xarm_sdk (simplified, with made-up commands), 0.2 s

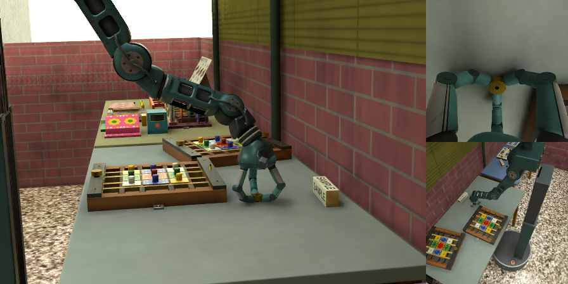R 525 -89 0, 0 0 -100, -81 59 0, 24, tips 0 -21 135, 18 10 135, -17 10 135. Base. Camera 117 -1516 438, 20 96 -19, 98 -21 -3
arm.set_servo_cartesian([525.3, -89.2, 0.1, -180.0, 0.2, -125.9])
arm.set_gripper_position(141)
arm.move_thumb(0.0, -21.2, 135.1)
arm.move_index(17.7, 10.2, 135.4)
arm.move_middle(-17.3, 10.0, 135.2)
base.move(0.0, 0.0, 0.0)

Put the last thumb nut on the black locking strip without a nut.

arm.set_servo_cartesian([526.1, -89.5, 0.2, -180.0, 0.2, -125.9])
arm.set_gripper_position(54)
arm.move_thumb(0.0, -18.5, 133.4)
arm.move_index(11.9, 7.3, 132.4)
arm.move_middle(-10.4, 5.6, 131.0)
